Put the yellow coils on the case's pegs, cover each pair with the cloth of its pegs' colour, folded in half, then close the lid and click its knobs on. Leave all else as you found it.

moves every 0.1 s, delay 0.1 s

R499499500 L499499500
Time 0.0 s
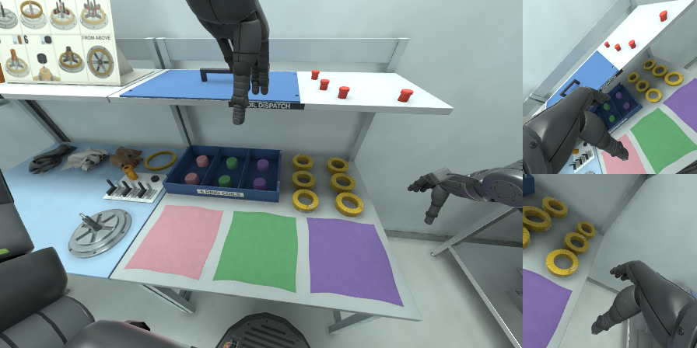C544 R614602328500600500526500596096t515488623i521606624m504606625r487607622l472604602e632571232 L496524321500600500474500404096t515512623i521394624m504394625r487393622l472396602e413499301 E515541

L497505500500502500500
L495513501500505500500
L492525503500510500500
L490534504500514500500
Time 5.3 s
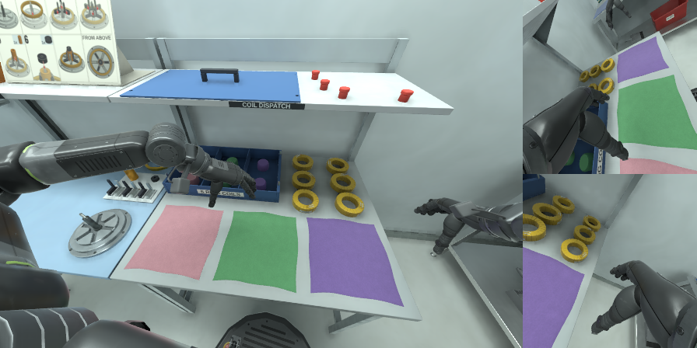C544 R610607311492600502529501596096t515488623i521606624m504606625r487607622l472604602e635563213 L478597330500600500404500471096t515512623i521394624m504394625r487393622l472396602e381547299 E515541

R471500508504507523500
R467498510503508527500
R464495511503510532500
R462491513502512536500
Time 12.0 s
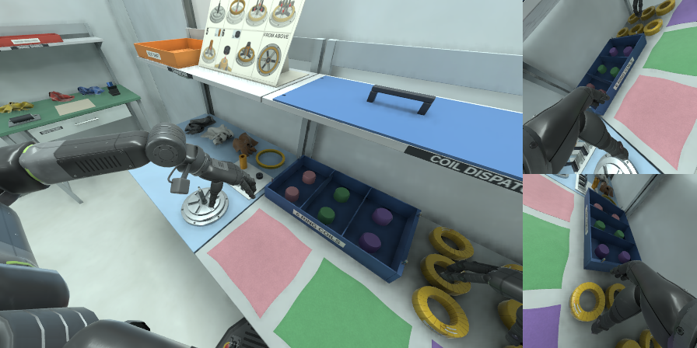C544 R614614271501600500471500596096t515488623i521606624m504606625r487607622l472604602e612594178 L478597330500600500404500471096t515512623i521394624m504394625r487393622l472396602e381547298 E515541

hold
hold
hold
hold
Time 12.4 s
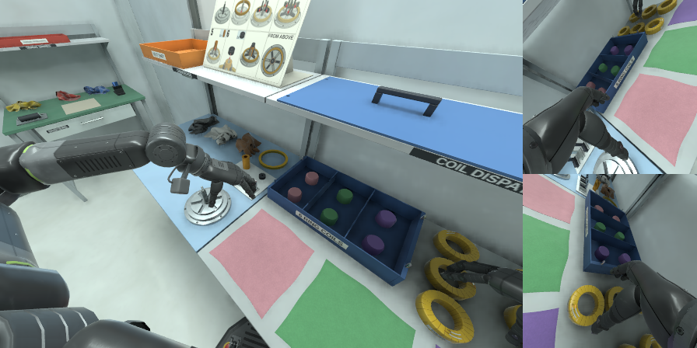C543 R614614271500600500471500596096t515488623i521606624m504606625r487607622l472604602e612594179 L478597330500600500404500471096t515512623i521394624m504394625r487393622l472396602e381547299 E515541

hold
hold
hold
E497500
E480501
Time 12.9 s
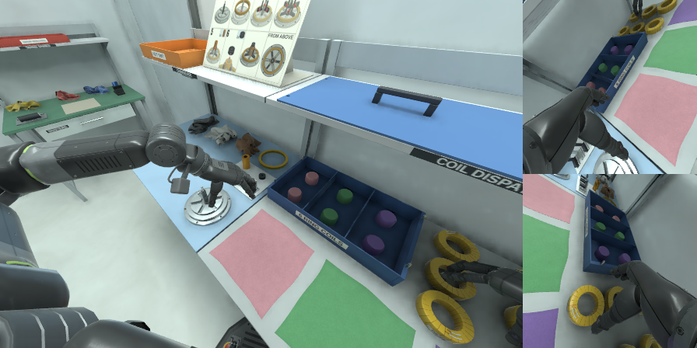C543 R614614271500600500471500596096t515488623i521606624m504606625r487607622l472604602e612594179 L478597330500600500404500471096t515512623i521394624m504394625r487393622l472396602e381547299 E515541

E450502
E415504
E384505
E367506
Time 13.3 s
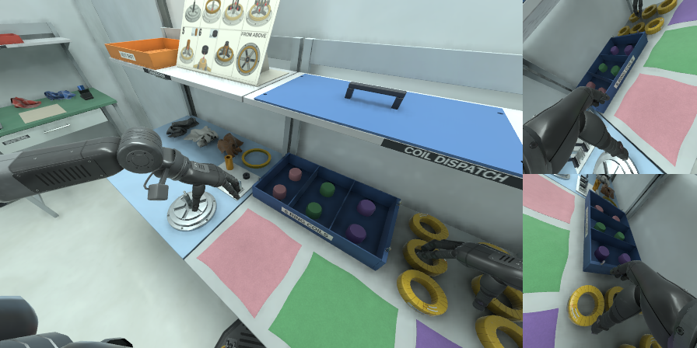C544 R603614295500600500451500587096t515488623i521606624m504606625r487607622l472604602e620594204 L457596323500600500413500451096t515512623i521394624m504394625r487393622l472396602e369547272 E502542

E367506
E382505
E413504
hold
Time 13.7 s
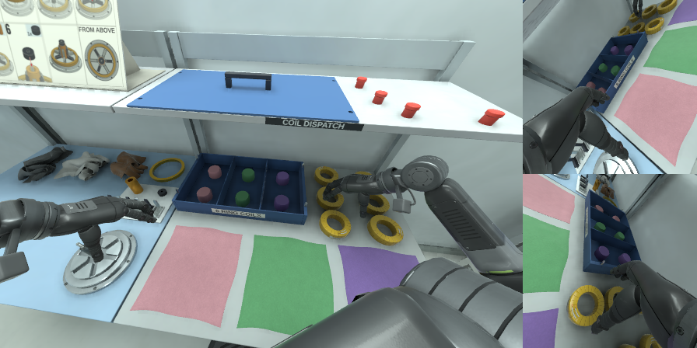C545 R555614339500600500414500550096t515488623i521606624m504606625r487607622l472604602e617594270 L416596290500600500450500414096t515512623i521394624m504394625r487393622l472396602e366547201 E472543

hold
hold
hold
hold
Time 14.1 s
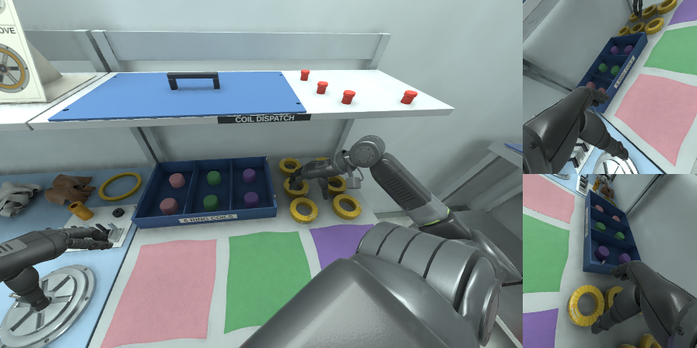C545 R542614345500600500408500539096t515488623i521606624m504606625r487607622l472604602e611594284 L410596279500600500460500408096t515512623i521394624m504394625r487393622l472396602e371547185 E465544

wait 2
Ri500501500
Rt500495498i500507497m500503498r500501499
Rt497486493i500515491m500511494r500507496l500503498
Rt500480488i500520487m500518489r500516491l500507495
Rt500481486i500519486m500518487r500517489l498516487
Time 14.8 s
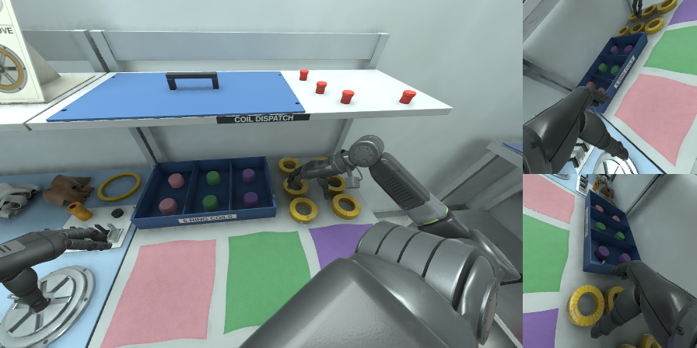C545 R542614345500600500408500539096t514476617i521618618m504616620r487614618l472606601e611594284 L409596279500600500460500408096t515512623i521394624m504394625r487393622l472396602e371547185 E465544

Rt501488489i500513488m500513489r500516487l498517484
Ri500506493m500508493r500510491l498513487
hold
Rl499504495
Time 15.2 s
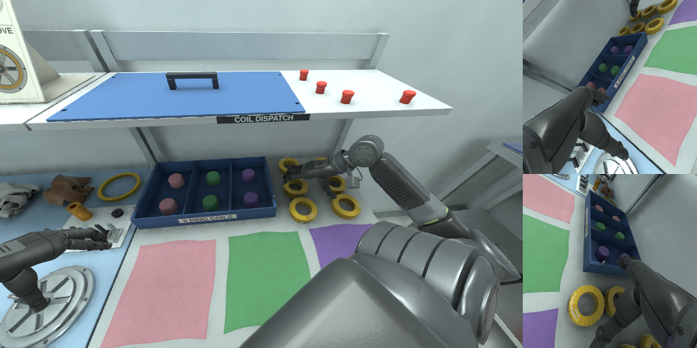C545 R542614345500600500408500539096t515464607i521630607m504630609r487630605l470622587e611594284 L409596279500600500460500408096t515512623i521394624m504394625r487393622l472396602e371547185 E465544

R500502500t500504504i500494505m500495504r500495504l501495506
R500507500t500510508i500489509m500489509r500489509
R501514499t500512510i500488510m500488510r500488509
R501522499500501500500t501510507i500497501m500498500r500496504l501500500
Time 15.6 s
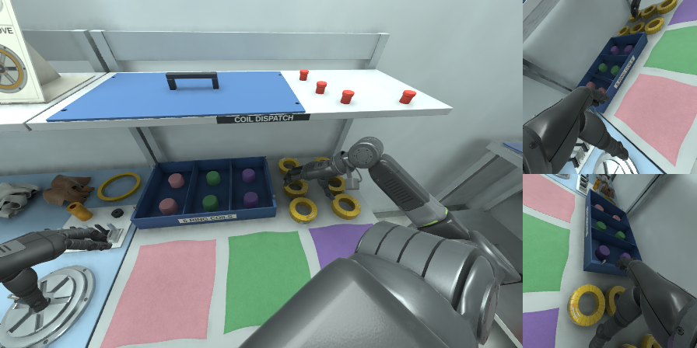C545 R542617345500600500408500539096t515472614i521621615m504621616r487621613l472616594e611595283 L409596279500600500460500408096t515512623i521394624m504394625r487393622l472396602e371547185 E465544

R502528499t501496497i500499501m500499501r500500501l500499501
R501531499t500498498i500498502m500498502r500499501
R501530499t500499499i500497503
R501530499
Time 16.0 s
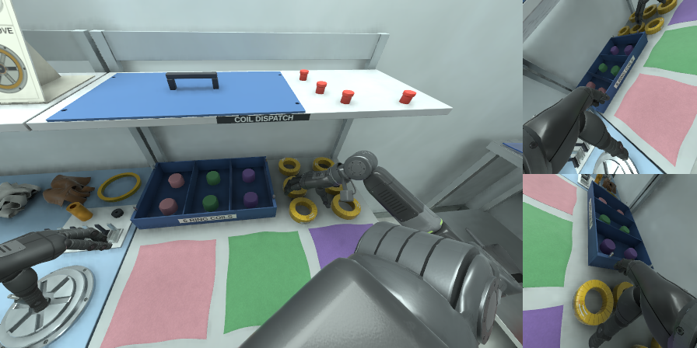C545 R543628345500600500408500540096t515473614i521618617m504619618r487619614l472615595e610598278 L409596279500600500460500408096t515512623i521394624m504394625r487393622l472396602e371547185 E465544

R500529500t500504502
R500525500t500516507i500490504m500494502
R499518500t500500501i500499500m500499500
R499513500t500498499i500502499
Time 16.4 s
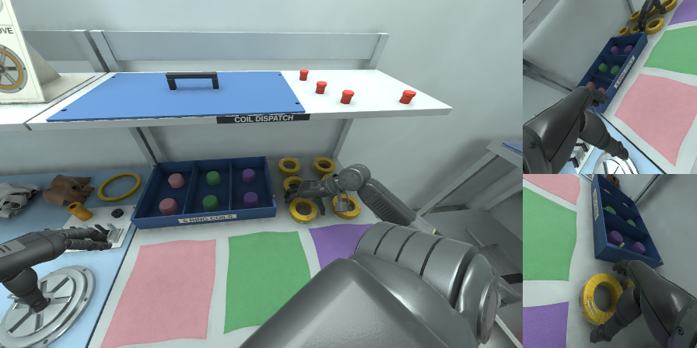C545 R543638344500600500408500540096t515483619i521612620m504615620r487618615l472615595e608601274 L409596279500600500460500408096t515512623i521394624m504394625r487393622l472396602e371547185 E465544

R499508501t500494498i500505498m500503499
R499504501t500498499
hold
hold
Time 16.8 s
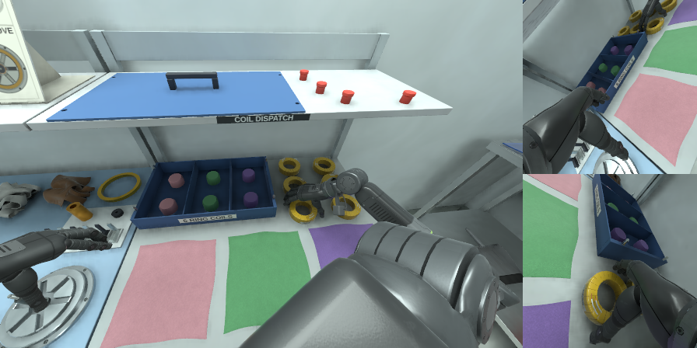C545 R543641345500600500408500540096t515477617i521617618m504617619r487618615l472615595e608601274 L409596279500600500460500408096t515512623i521394624m504394625r487393622l472396602e371547185 E465544

Rt500501500i500498501m500498501r500498501l500498501
Rt500507504i500492504m500492504r500493505l500493505
Rt500512506i500488507m500487506r500488507l500489508
Rm500488505r500488505l500489508
Ri500489504m500489503r500487503l501490506
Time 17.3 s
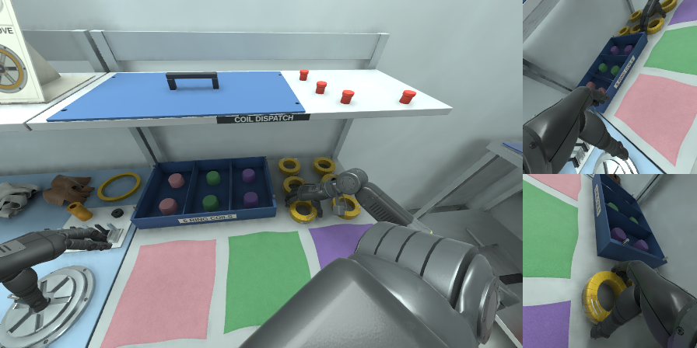C545 R543641345500600500408500540096t515485621i521609623m504608624r488610620l472606601e608602274 L409596279500600500460500408096t515512623i521394624m504394625r487393622l472396602e371547185 E465544

Rm500502500r500493501l501496502
R500500500t500508502i500496502m500501500r500498500l500501500
Rt500523503i499491502m500496500l500502499
Rt501536503i499483504m500491501
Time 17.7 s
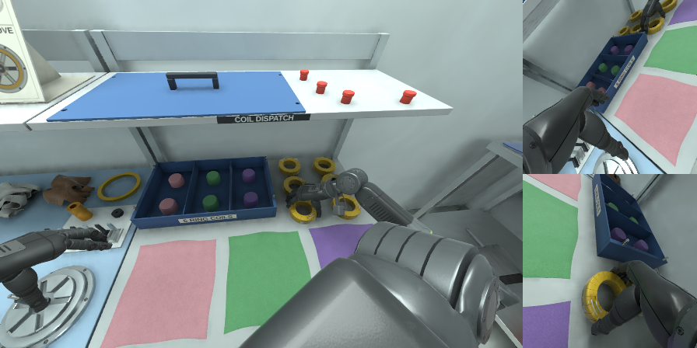C545 R543641345500600500408500540096t515489623i521605624m504606625r488602621l472601604e608601274 L410596279500600500460500408096t515512623i521394624m504394625r487393622l472396602e371547185 E465544

Ri499481504
Rt500538504i499473504m501483501r500493501l500499501
Rt500539504r500492502l500496502
hold
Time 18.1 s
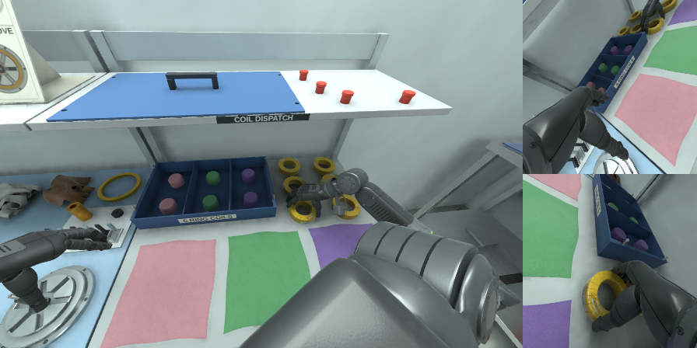C545 R543640345500600500408500540096t515489623i521604624m504605625r487601621l473599605e608601274 L409596279500600500460500408096t515512623i521394624m504394625r487393622l472396602e371547185 E465544

Rt500542503i499476503m501486501r501495501
R500499501500500501500
R501493500t500542504i499477503r501497500
R501484500
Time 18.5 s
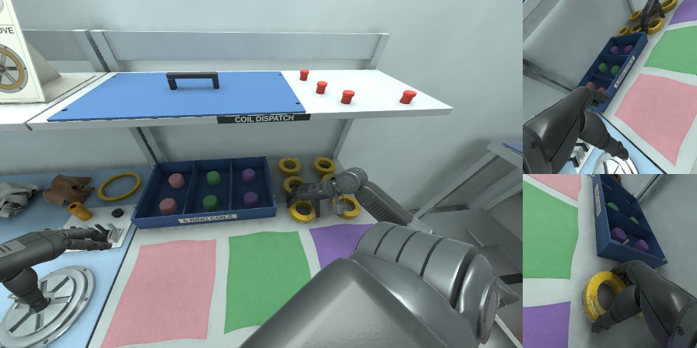C545 R543640344501600500408501540096t515489623i522603625m504604625r488600622l473596607e608601274 L410596279500600500460500408096t515512623i521394624m504394625r487393622l472396602e371547185 E465544

R500473501
R498463501r500495501
R498461500m500485500
R500468499t501514497i499488499m500494499r500497500l500497501
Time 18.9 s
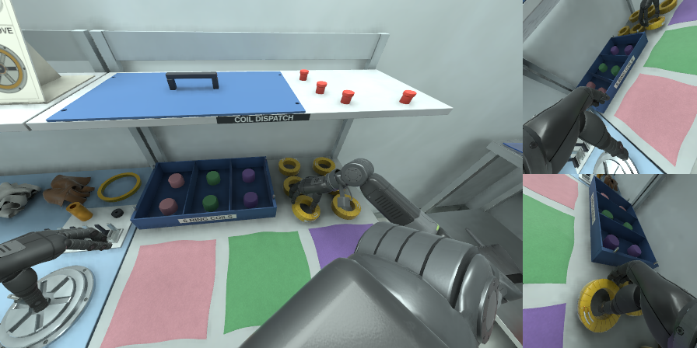C545 R543628345500600501408500540044t515527627i521582628m504591626r488596623l473596607e610598277 L410596279500600500460500408096t515512623i521394624m504394625r487393622l472396602e371547185 E465544

R500474500t500489497i500496498m500487500r499484500l500485503
R500484501t500480497i501504498m500494500r500489499l499492502
Rt499474499i501512499m500503500r500498499l500498501
Rt500478499i500516499m500513499r500510499l500508498
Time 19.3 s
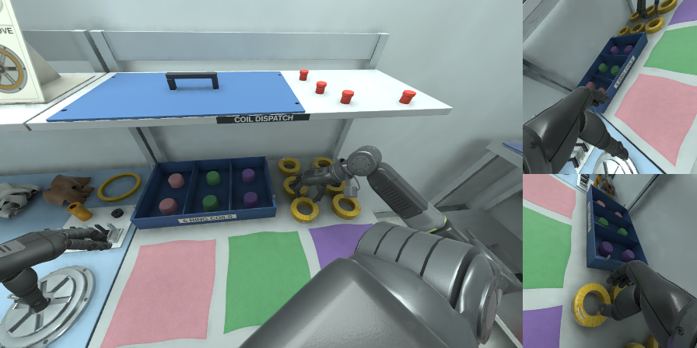C545 R543621345500600500408500540055t515513625i521583626m504583625r488585622l472587609e611596280 L409596279500600500460500408096t515512623i521394624m504394625r487393622l472396602e371547185 E465544

Rt500484500i500514500m500514500r500512500l501509498
R499499500
hold
R499500501t500502500i500498500m500497500r500498500l500492502
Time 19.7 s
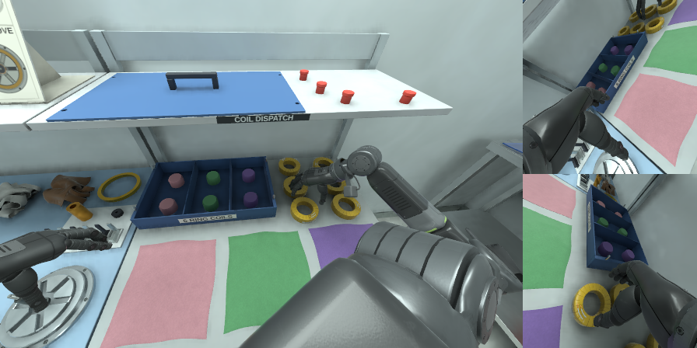C545 R543620344500600500408500540085t515497625i521597626m504597625r488597622l473595607e611596280 L409596279500600500460500408096t515512623i521394624m504394625r487393622l472396602e371547185 E465544

R497503503t500508500i500492500m500491500r500492500l500488503
R493506505t500511500i500489500m500488500r500489500
R488510507t500510500i500489500m500488500r500489500l500493500
R485514510t500510500i500489500m500488500r500489500l500496500
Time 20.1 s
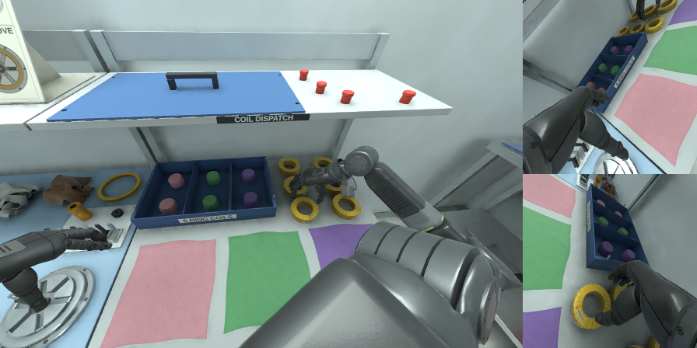C545 R541622346500600500408500540067t515506625i521588626m504587625r488588622l473584610e610596281 L409596279500600500460500408096t515512623i521394624m504394625r487393622l472396602e371547185 E465544

R485518510t500510500i500490500m500495500r500495500l500496500
R486521509i500496500m500495500r500495500
R490523506t500502500i500497500r500496500
R493524504t500501500i500497500m500498500
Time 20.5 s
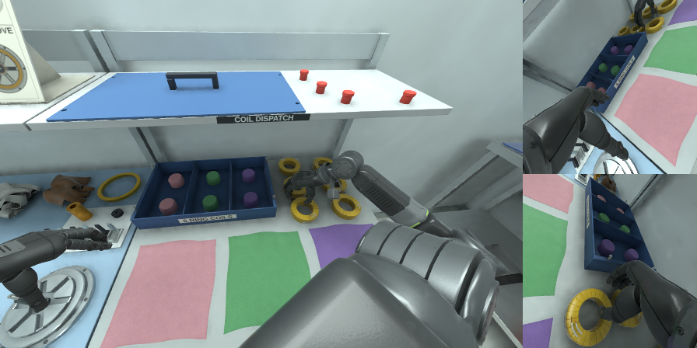C545 R536631349500600500408500540046t515516625i521578626m504578626r488579622l473579609e609597286 L410596279500600500460500408096t515512623i521394624m504394625r487393622l472396602e371547185 E465544

R497521502t500511498i500492499m500496499
R498518501t500501500i500499500m500499500
R499513500t500499500i500502500
R499509500
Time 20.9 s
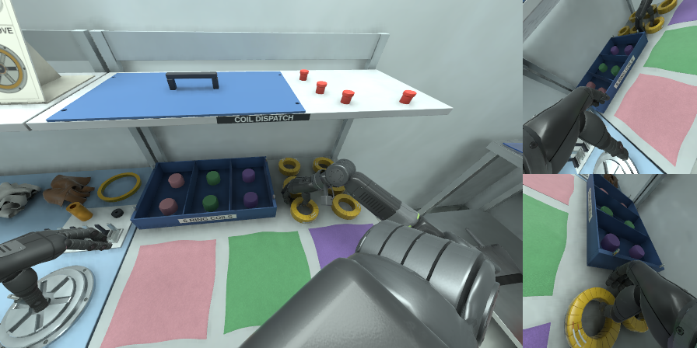C545 R535638350500600500408500540039t515521624i521573625m504575625r488577622l473579609e608599285 L409596279500600500460500408096t515512623i521394624m504394625r487393622l472396602e371547185 E465544

R500504500
hold
R500500500
hold
hold
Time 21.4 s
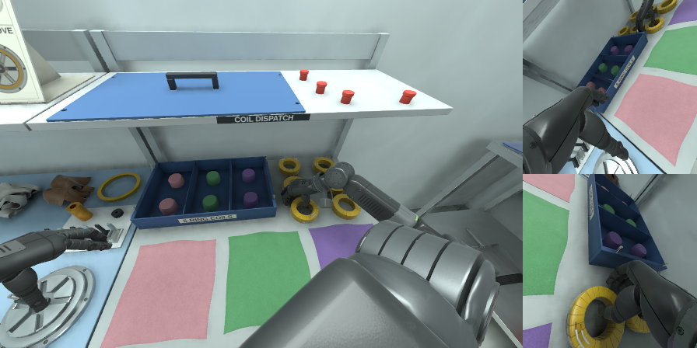C545 R535640350500600500408500540044t515517624i521576626m504576625r488577622l473579609e607600284 L409596279500600500460500408096t515512623i521394624m504394625r487393622l472396602e371547185 E465544

Rt500505500i500495500m500495500r500494500l500496500
hold
Rt500505500i500495500m500495500r500494500
Rt500504500i500494500m500495500r500494500l500496500
Rt500504500i500494500m500495500r500494500l500496500
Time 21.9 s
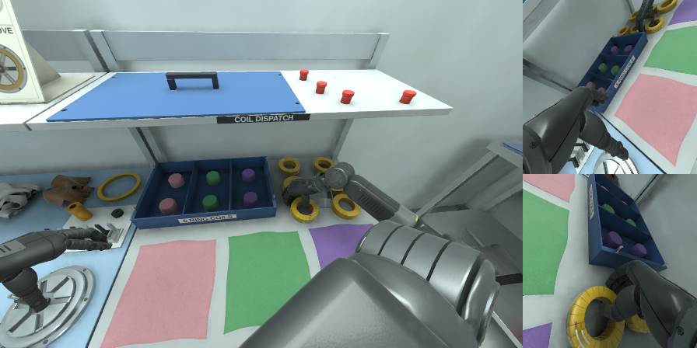C545 R535640350500600500408500540034t515522624i521571626m504571625r488570622l473575609e607600284 L410596279500600500460500408096t515512623i521394624m504394625r487393622l472396602e371547185 E465544

Rt500504500i500494500m500495500r500494500l500496500
Rt500505500i500494500m500495500r500494500l500496500
Rt500505500i500494500m500495500r500494500l500495500
Rt500505500i500499500m500495500r500494500l500495500
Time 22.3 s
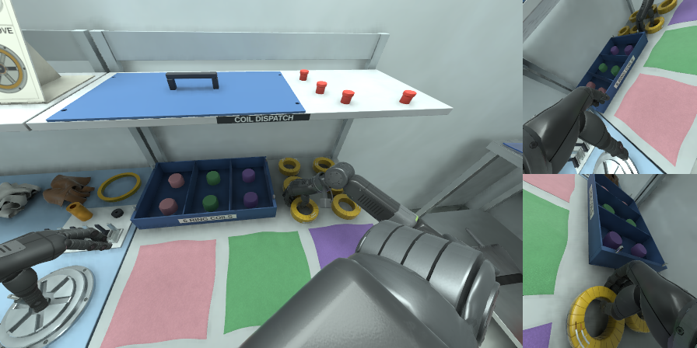C545 R535640350500600500408500540022t515527625i521564626m504564626r488563622l472570610e607600284 L410596279500600500460500408096t515512623i521394624m504394625r487393622l472396602e371547185 E465544

Rt500505500m500494500r500494500l500494500
Rt500507498i500493498m500497499l500493500
Rt503528489i499481494m500492496r500495498l500492500
Rt506545474i499472487m500487492r501492496
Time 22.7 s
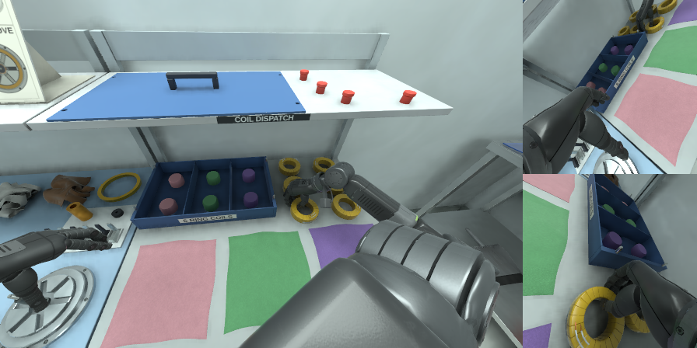C545 R535640350500600500408500540017t515530625i521563626m504562626r487558623l472562610e607600284 L410596279500600500460500408096t515512623i521394624m504394625r487393622l472396602e371547185 E465544

Rt508550467i498469484m501484491r501490496
Rt508550467i499468484m501483492r501492497
R499499500l500498500
Rr501492497
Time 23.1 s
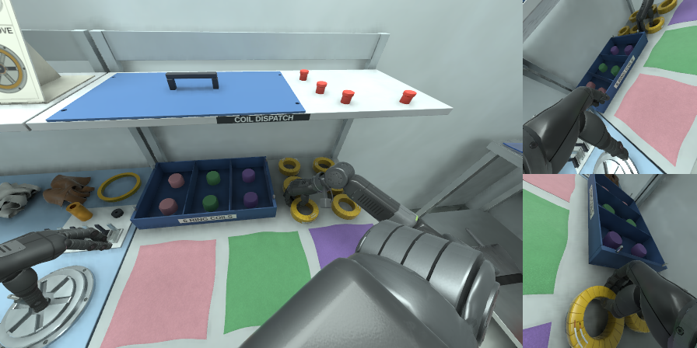C545 R535640350500600500408500540014t516533624i521562626m505561625r487557622l472558610e607600284 L409596279500600500460500408096t515512623i521394624m504394625r487393622l472396602e371547185 E465544

Ri498467484
hold
R499499500
R499495500
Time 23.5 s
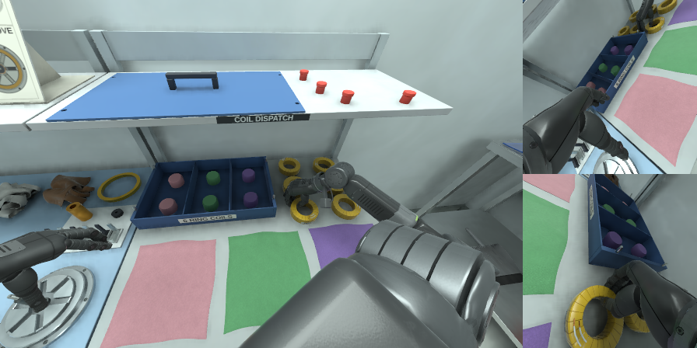C545 R535640350500600500408500540014t516533624i522562626m504561625r487556622l472556610e607600284 L409596279500600500460500408096t515512623i521394624m504394625r487393622l472396602e371547185 E465544

R499490500
R499481500
R499475500
R499471500
